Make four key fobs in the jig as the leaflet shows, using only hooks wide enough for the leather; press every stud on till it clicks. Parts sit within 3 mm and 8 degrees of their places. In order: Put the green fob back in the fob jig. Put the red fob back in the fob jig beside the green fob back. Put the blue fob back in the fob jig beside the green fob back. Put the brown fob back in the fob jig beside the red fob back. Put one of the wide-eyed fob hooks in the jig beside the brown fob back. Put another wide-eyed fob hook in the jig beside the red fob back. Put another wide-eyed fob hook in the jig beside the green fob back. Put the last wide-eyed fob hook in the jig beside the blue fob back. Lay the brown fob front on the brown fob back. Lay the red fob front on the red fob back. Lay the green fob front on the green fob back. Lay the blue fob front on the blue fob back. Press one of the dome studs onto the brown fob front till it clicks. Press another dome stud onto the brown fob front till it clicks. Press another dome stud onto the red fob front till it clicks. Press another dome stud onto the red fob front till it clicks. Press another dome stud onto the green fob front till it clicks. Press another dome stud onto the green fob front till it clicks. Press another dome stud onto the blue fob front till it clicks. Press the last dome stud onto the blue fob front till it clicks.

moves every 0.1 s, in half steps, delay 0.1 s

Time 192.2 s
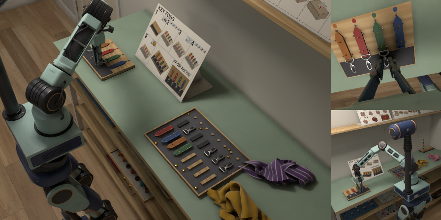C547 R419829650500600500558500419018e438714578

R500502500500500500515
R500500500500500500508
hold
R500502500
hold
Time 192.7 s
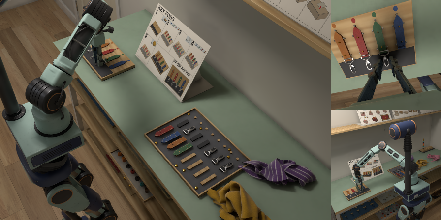C547 R419830650500600500558500419026e438715578

hold
R500494500
R500484500
R502470497500504500500
R509460492500508500500
R524462476500518500500
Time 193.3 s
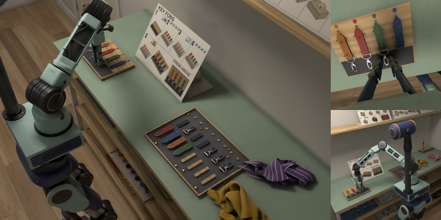C547 R419826650500600500557500418026e438713577

R540474458500532500500
R553488445500548500500
R560496440499560502500
R562500437497570500500
R565502434497578500500
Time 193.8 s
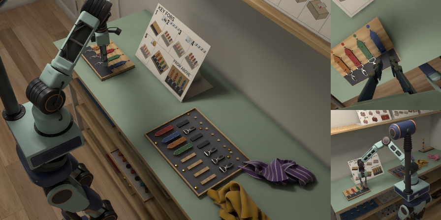C547 R430820638500600501525501403026e440702566

R563502435498580499500e505470458
R565502434498582499500
R565502434497580500500
R565502434497580500500
R563502435498580499500
